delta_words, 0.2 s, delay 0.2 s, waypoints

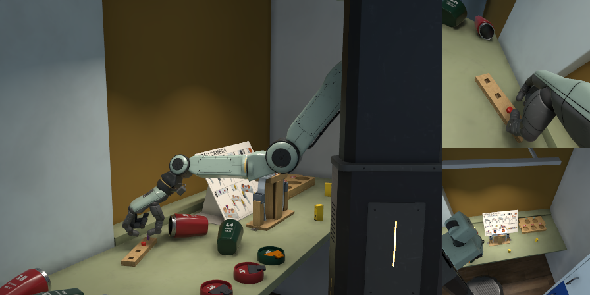R -260 503 1340, -5 100 -1, -98 -6 -20, 12, tips 22 34 129, 23 79 130, 7 52 90, -14 48 80. Base. Camera 1327, 0 16 99, 100 1 0

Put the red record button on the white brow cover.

R left 1 away 1 tipaway 0 close 1t500500499i500500500m500500499r500500500 B500500499
